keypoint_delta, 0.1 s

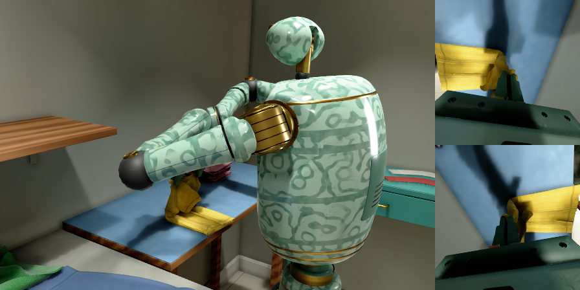R -51 428 1290, -29 94 18, 74 34 -58, 3. L -117 428 1206, -30 94 18, -73 -35 58, 5. Base. Camera 566, 1 25 97, 100 -4 0

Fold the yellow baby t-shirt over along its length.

R507511494509505494503501499 L506511493503502500510504494 B500500500
